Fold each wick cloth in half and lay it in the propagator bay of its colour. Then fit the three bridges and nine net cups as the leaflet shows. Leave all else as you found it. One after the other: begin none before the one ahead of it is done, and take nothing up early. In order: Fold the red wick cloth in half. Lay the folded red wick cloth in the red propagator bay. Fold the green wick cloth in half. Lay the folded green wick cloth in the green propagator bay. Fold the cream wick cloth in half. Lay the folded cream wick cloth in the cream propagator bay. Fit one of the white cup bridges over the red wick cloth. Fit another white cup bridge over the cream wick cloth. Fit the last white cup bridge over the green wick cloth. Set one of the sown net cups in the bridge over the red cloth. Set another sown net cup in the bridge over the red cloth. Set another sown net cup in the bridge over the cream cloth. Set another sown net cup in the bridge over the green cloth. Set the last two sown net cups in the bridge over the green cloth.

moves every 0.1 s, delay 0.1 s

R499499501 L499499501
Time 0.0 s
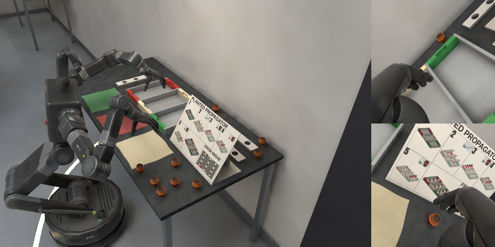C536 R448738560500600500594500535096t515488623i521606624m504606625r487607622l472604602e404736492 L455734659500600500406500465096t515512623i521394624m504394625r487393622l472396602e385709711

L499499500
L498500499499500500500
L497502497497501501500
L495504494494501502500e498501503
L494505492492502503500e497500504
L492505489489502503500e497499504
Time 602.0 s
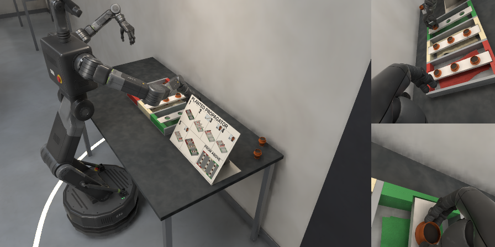C536 R513774672500600500598500517027t515524624i524565626m507568625r490543556l478542551e459707596 L399708780499600500422500562072t515497624i524410626m506410625r490460566l479461560e325694762

R500499499
R499499499500500500500
hold
R499499499
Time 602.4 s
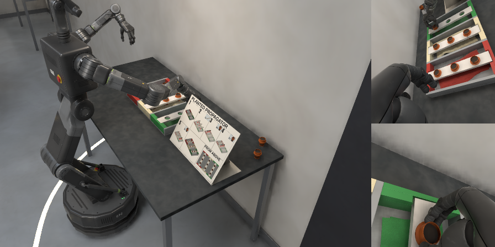C536 R513774672500600500598500517027t514524624i524565626m507568625r490543556l478542551e459707596 L400708780499600499422500562072t515497624i524410626m506410625r490460566l479461560e326694762

hold
hold
Rt502509498i499494498
Rt501504499i500497499m500499500
Rt500499500i500501500m500501500
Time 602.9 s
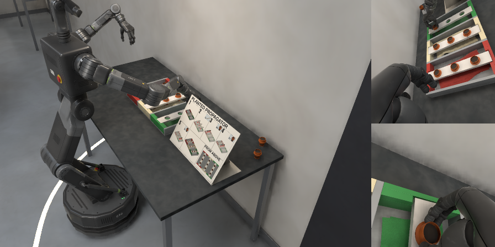C536 R513774672500600500598500517027t515524624i524565626m507568625r490543556l478542551e459707595 L399708780500600499422500562072t515497624i524410626m506410625r490460566l479461560e325694762

hold
R499499499t500498500i500502500m500502500
Rt500498500i500502500m500503500
Rt500497500i500504500m500504500
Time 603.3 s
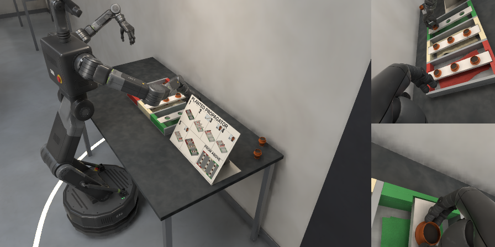C536 R513774672500600500598500517031t514521624i524567626m507569625r490543556l478542551e459707596 L399708780499600499422500562072t515497624i524410626m506410625r490460566l479461560e325694762

Rt500492500i500512500m500510501r500499502l500500502
Rt500492500i500513500m500510501r500498506l500499503
Ri500510499m500507500r500498504l501497504
Rt501498500r500499507l501498505
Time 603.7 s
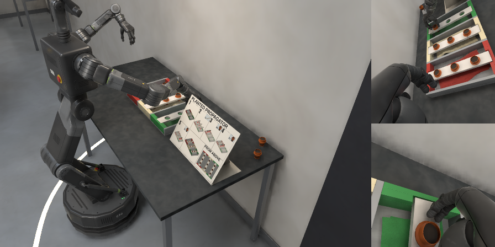C536 R513774672500600500598500517049t514514625i524579626m507579625r490542559l478541553e459707595 L400708780499600499422500562072t515497624i524410626m506410625r490460566l479461560e325694762

Rr500499505l500500503
Rl500500503
hold
Rr500500501l501499502
Ri500499500
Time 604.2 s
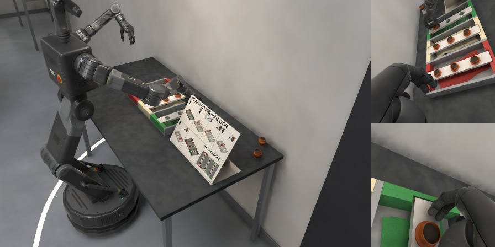C536 R513774672500600500598500517052t515513625i524581625m507580625r490540565l479539559e459707595 L400708780499600499422500562072t515497624i524410626m506410625r490460566l479461560e325694762

hold
Rl500500501
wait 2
R499491499
R499482499
R499471499
R495465499500498500500
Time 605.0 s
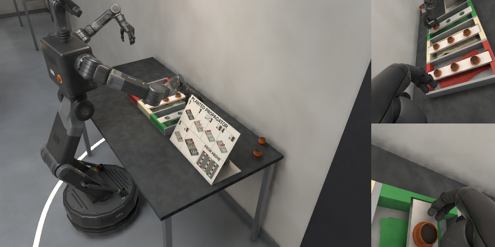C536 R513772672500600500598500517052t515513625i524580625m507580625r490540566l479539560e459706595 L400708780499600499422500562072t515497624i524410626m506410625r490460566l479461560e325694762

R485468498500495500500
R472475497500491500500
R461483495500488500500
R456487494500486500500e499492475
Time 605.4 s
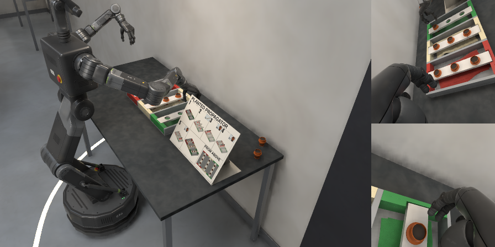C536 R508760671500600500597500523052t515513625i524580625m507580625r490540566l479539560e461702589 L400708780499600499422500562072t515497624i524410626m506410625r490460566l479461560e325694762

R454490494500486500500
R454491494500486501500
R454491493500485501500
R455492493500485501500
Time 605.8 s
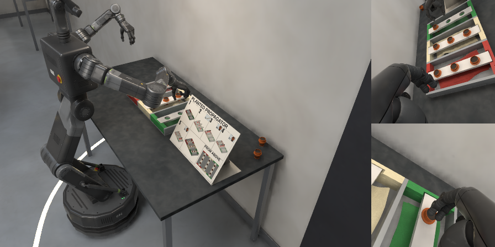C536 R490755669501600500591499541052t515513625i524580625m507580625r490540566l479539560e460700580 L399708780499600499422500562072t515497624i524410626m506410625r490460566l479461560e326694762

R458493493500484501500
R461494492500483501500
R464495491499483500500
R465495490500483500500
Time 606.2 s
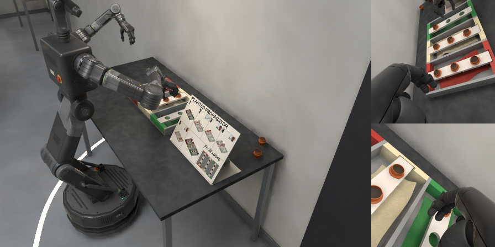C536 R474753667500600500580500560052t515513625i524580625m507580625r490540566l479539560e458698572 L399708780499600499422500562072t515497624i524410626m506410625r490460566l479461560e326694762

R465496491500482500500e497490484
R466496490500482501500
R469496491500483501500
R471496491500485501500
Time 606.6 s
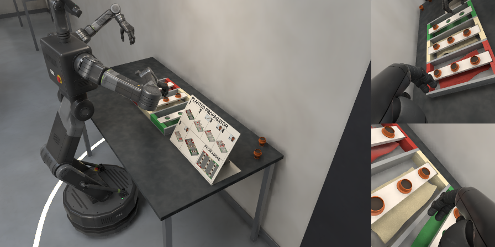C536 R460751663501600500563500577052t515513625i524580625m507580625r490540566l479539560e457695566 L400708780499600499422500562072t515497624i524410626m506410625r490460566l479461560e326694762

R476498493500488500500
R482498494500490500500
R490498497
hold
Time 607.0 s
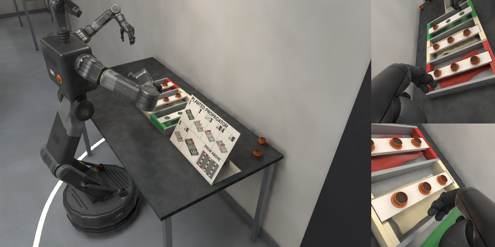C536 R451751660500600500549500587052t515513625i524580625m507580625r490540566l479539560e455693561 L399708780499600499422500562072t515497624i524410626m506410625r490460566l479461560e326694762

R499499499
hold
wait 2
L499497499501499501500
L500495499502497502500
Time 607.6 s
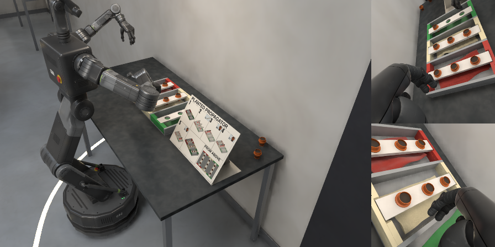C536 R450750660500600500547500588052t515513625i524580625m507580625r490540566l479539560e455693561 L400708780499600500422500562072t515497624i524410626m506410625r490460566l479461560e326694762

L500492500503495504500e498491502
L500490500504492505500e497486504
L500487500505489506500e496482505
L500486500506487507500e495482504
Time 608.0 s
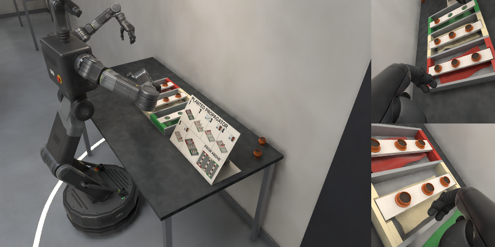C536 R450750660500600500547500588052t515513625i524580625m507580625r490540566l479539560e455692561 L400705780495600503418494557072t515497624i524410626m506410625r490460566l479461560e325691763

L499484501508484507500e494478505
L498483501509482508500e492476504
L497483502509479507500e489473504
L495485503509477506500e489470504
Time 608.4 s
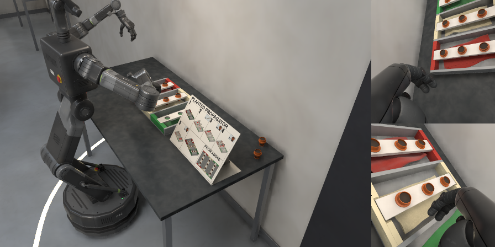C536 R450750660500600500547500588052t515513625i524580625m507580625r490540566l479539560e455692561 L399700781483598511409480537072t515497624i524410626m506410625r490460566l479461560e323683764

L492486505509475505500e485470503
L490487506510473503500e483470501
L488489508510471501500e481470500
L485492509509471499500e480472499
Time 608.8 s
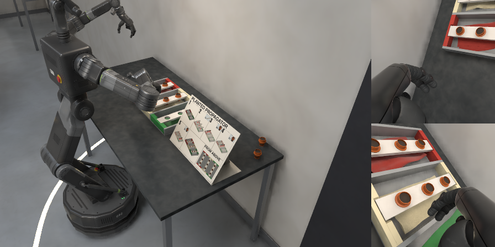C536 R450750660500600500547500588052t515513625i524580625m507580625r490540566l479539560e455692561 L396694783471595515404471502072t515497624i524410626m506410625r490460566l479461560e318671766

L483495510509470498500e477473497
L480497511508470496500e476475496
L478500511507471494500e474478495
L477502511506471492500e473481494
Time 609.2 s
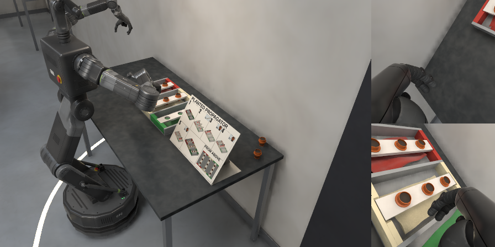C536 R450751660500600500547500588052t515513625i524580625m507580625r490540566l479539560e455693561 L390693788467593514412475460072t515497624i524410626m506410625r490460566l479461560e309660765

L477505510505473491500e474482493
L476507509503474490500e475487493
L477509507502476490500e475490493
L477511506501477490500e477493493
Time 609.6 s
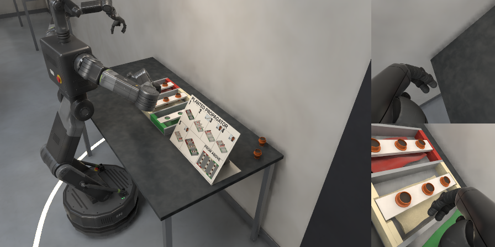C536 R450750660500600500547500588052t515513625i524580625m507580625r490540566l479539560e455693561 L381695792474596509431488429072t515497624i524410626m506410625r490460566l479461560e298653762

L479511505501479490500e479494493
L481511503500481490500e480495493
L483511501499483490500e481496493
L486511500499486491500e484499494
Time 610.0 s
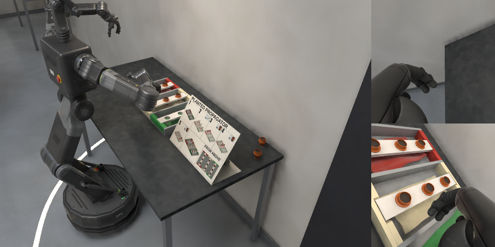C536 R450750660500600500547500588052t515513625i524580625m507580625r490540566l479539560e455692561 L373700794486599504453497412072t515497624i524410626m506410625r490460566l479461560e290651759

L488510499499488493500e487499495
L491508499499490494500e489499496
L493505499499492495500e492500497
L495504499499495496500e494501498
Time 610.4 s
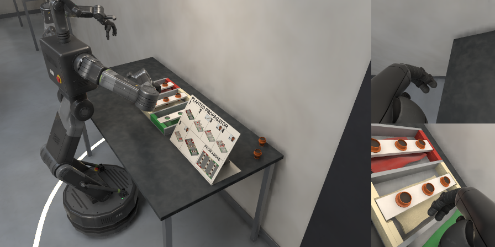C536 R450750660500600500547500588052t515513625i524580625m507580625r490540566l479539560e455693561 L369704794497600501469500405072t515497624i524410626m506410625r490460566l479461560e284651757

L497502498
hold
hold
hold
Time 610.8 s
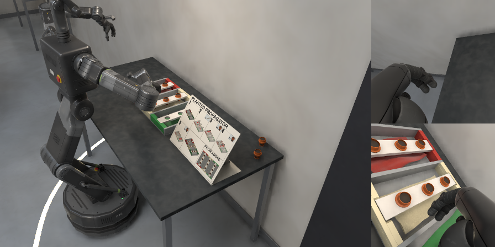C536 R450750660500600500547500588052t515513625i524580625m507580625r490540566l479539560e455692561 L368705793500600500473500404072t515497624i524410626m506410625r490460566l479461560e282651757

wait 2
B499499500
B497495500
L500499499 B495490500
B492486500
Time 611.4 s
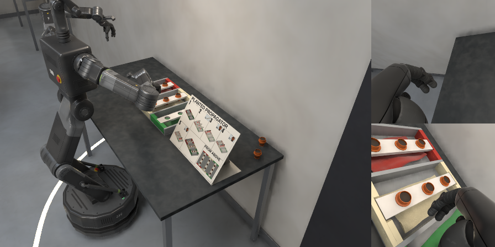C536 R450750659500600500547500588052t515513625i524580625m507580625r490540566l479539560e455692560 L368706793500600500473500404072t515497624i524410626m506410625r490460566l479461560e283651756

B489482500
B486477501
B484472501
B481469501
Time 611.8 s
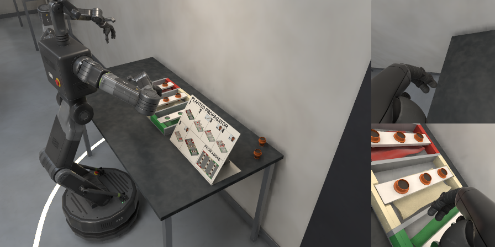C536 R452750649500600500547500588052t515513625i524580625m507580625r490540566l479539560e457692551 L369705782500600500474500404072t515497624i524410626m506410625r490460566l479461560e284651747

B479465500
B477461501
B475457501
B473454501
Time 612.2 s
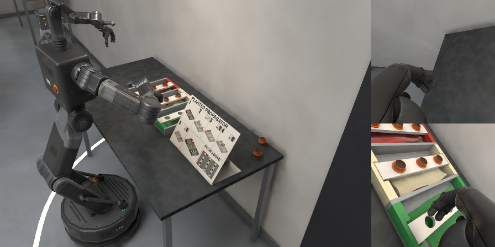C536 R454750631500600500547500588052t515513625i524580625m507580625r490540566l479539560e460692534 L372705765500600500474500403072t515497624i524410626m506410625r490460566l479461560e287651730

B471451501
B470449501
B468446501
B467443501
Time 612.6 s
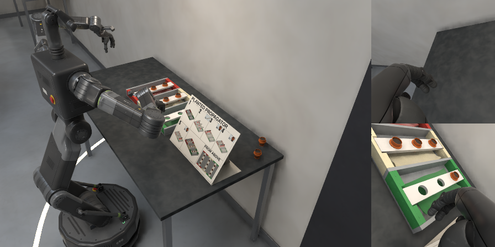C536 R459750606500600500547500588052t515513625i524580625m507580625r490540566l479539560e464692511 L376705739500600500474500403072t515497624i524410626m506410625r490460566l479461560e290651705

B465441501
B465440501
B464439501
B463437502
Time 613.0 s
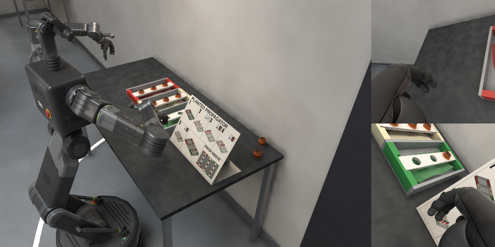C536 R464750577500600500546500589052t515513625i524580625m507580625r490540566l479539560e469692482 L381705710500600500474500403072t515497624i524410626m506410625r490460566l479461560e295651676

B462436502
B462436501
B462436501
B462435501
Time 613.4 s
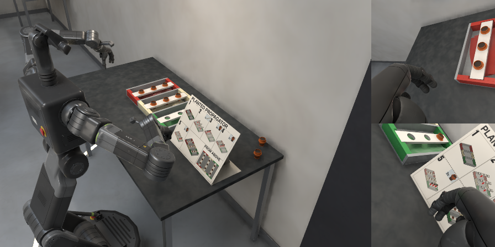C536 R469750546500600500546500589052t515513625i524580625m507580625r490540566l479539560e475692451 L385705678500600500475500403072t515497624i524410626m506410625r490460566l479461560e300651644

B463436501
B463438501
B464439502
B464439502
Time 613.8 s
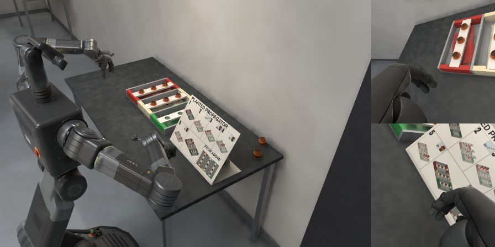C536 R475750514500600500546500589052t515513625i524580625m507580625r490540566l479539560e481692420 L391705646500600500475500403072t515497624i524410626m506410625r490460566l479461560e306651612

B466441501
B467444501
B468446501
B470449501
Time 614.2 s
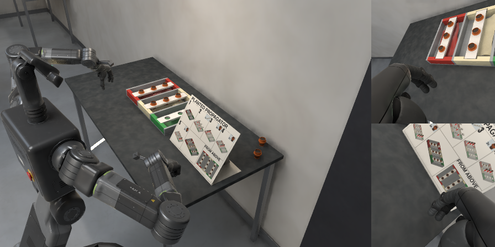C536 R480750486500600500545500589052t515513625i524580625m507580625r490540566l479539560e487692391 L396705617500600500476500403072t515497624i524410626m506410625r490460566l479461560e311651583

B472452501
B474456501
B475459501
B477461501
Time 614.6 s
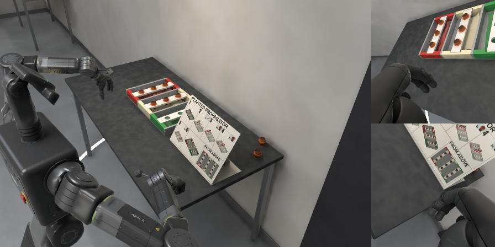C536 R485750463500600500545500589052t515513625i524580625m507580625r490540566l479539560e492692367 L400705594500600500476500403072t515497624i524410626m506410625r490460566l479461560e315651558

B480466500
B482470500
B484474501
B487477501
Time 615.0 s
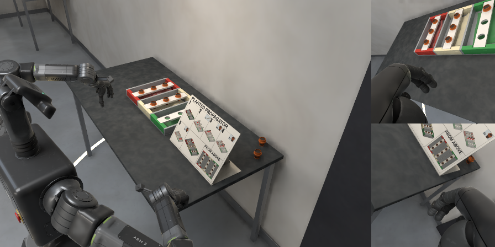C536 R488750446500600500545500589052t515513625i524580625m507580625r490540566l479539560e495692350 L403705577500600501476501403072t515497624i524410626m506410625r490460566l479461560e318651541

B490482500
B492487500
B495491500
hold
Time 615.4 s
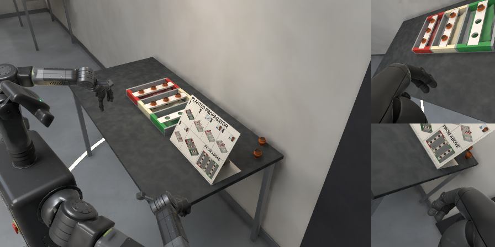C536 R490750438500600500545500589052t515513625i524580625m507580625r490540566l479539560e497692340 L404705569500600501476500403072t515497624i524410626m506410625r490460566l479461560e320651531

B501497500
B504491500
B507481500
B511472500
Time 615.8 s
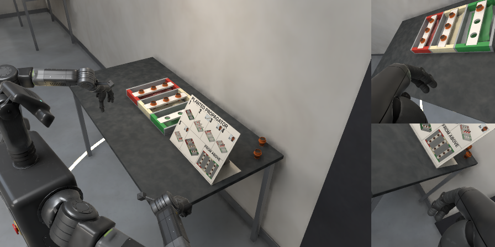C536 R491750438501600500545500589052t515513625i524580625m507580625r490540566l479539560e499692339 L405706569501600500476500403072t515497624i524410626m506410625r490460566l479461560e321651529

B515464500
B518456500
B520450500
B522446500
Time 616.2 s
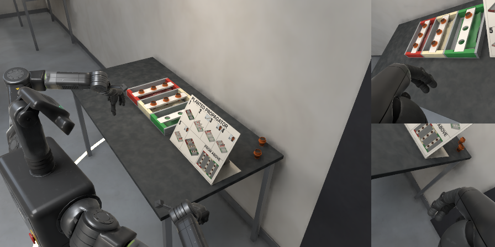C536 R508750428500600500545500589052t515513625i524580625m507580625r490540566l479539560e513692331 L423705560500600500476500403072t515497624i524410626m506410625r490460566l479461560e336650522

B524441500
B525438500
B525437500
B526436500
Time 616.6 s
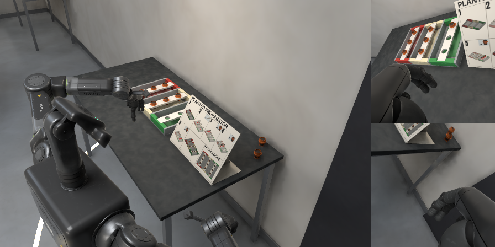C536 R533750416500600500545500589052t515513625i524580625m507580625r490540566l479539560e538692319 L447705548500600500476500403072t515497624i524410626m506410625r490460566l479461560e360651510

B526436500
B525439500
B523443500
B521448500
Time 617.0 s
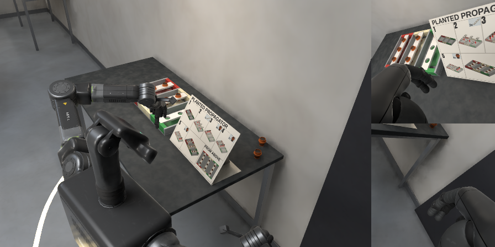C536 R560750403500600500545500589052t515513625i524580625m507580625r490540566l479539560e565692306 L474705534500600500476500403072t515497624i524410626m506410625r490460566l479461560e387651497

B518454500
B516460500
B513468500
B510476500
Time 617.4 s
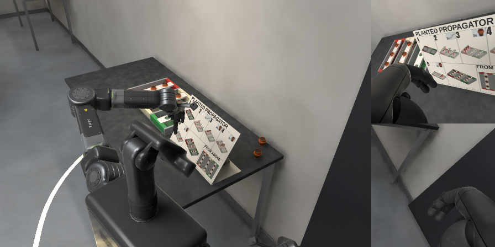C536 R579750394500600500545500589052t515513625i524580625m507580625r490540566l479539560e585692296 L493705525500600500476500403072t515497624i524410626m506410625r490460566l479461560e407651487

B506485500
B503493500
hold
hold
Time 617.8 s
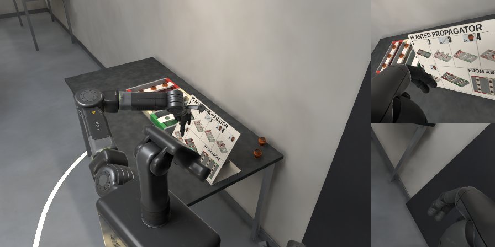C536 R584750391500600500545500589052t515513625i524580625m507580625r490540566l479539560e592693293 L499705522500600500476500403072t515497624i524410626m506410625r490460566l479461560e414651483

hold
hold
hold
B502500500
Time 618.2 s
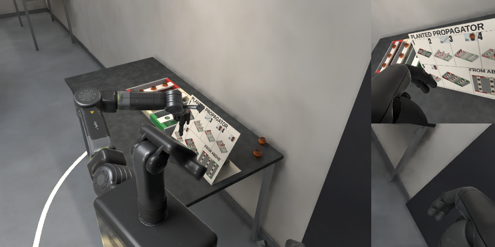C536 R583750392500600500545500589052t515513625i524580625m507580625r490540566l479539560e592692293 L498705523500600500476500403072t515497624i524410626m506410625r490460566l479461560e414651484

B507499500
B514498500
B523497499
B531497499
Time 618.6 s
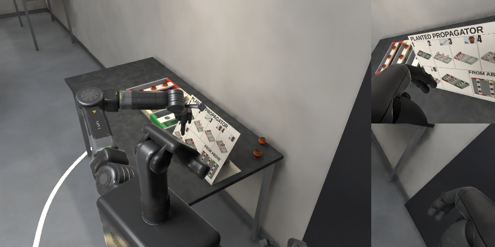C536 R586750393500600500545499589052t515513625i524580625m507580625r490540566l479539560e594692294 L500705524500600501476501403072t515497624i524410626m506410625r490460566l479461560e416651485

B539496499
B545495499
B551494499
B555493499
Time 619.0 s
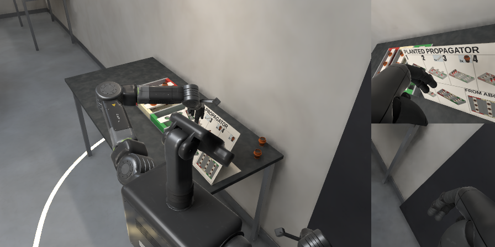C536 R601750404500600500545500589052t515513625i524580625m507580625r490540566l479539560e607693304 L516705535500600500476500403072t515497624i524410626m506410625r490460566l479461560e430651495

B559493499
B562493499
B563493498
B564492498
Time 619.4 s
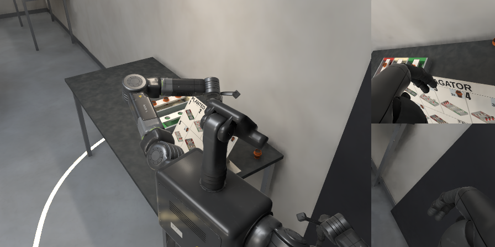C536 R623750418500600500545500589052t515513625i524580625m507580625r490540566l479539560e628692317 L538705550500600500475500403072t515497624i524410626m506410625r490460566l479461560e451651509

B563493499
B561493499
B558493499
B553494499
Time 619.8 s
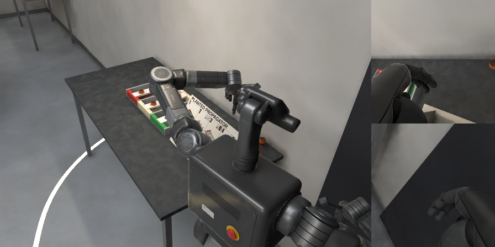C536 R646750433500600500546500589052t515513625i524580625m507580625r490540566l479539560e650692333 L562705566500600500475500403072t515497624i524410626m506410625r490460566l479461560e474651525

B549495499
B543495499
B536495499
B529496499
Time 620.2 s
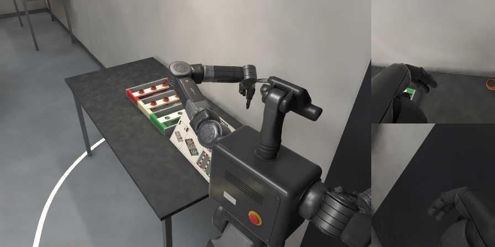C536 R663750445500600500546500589052t515513625i524580625m507580625r490540566l479539560e668692344 L579705577500600500475500403072t515497624i524410626m506410625r490460566l479461560e492651538

B521498499
B513499500
hold
hold
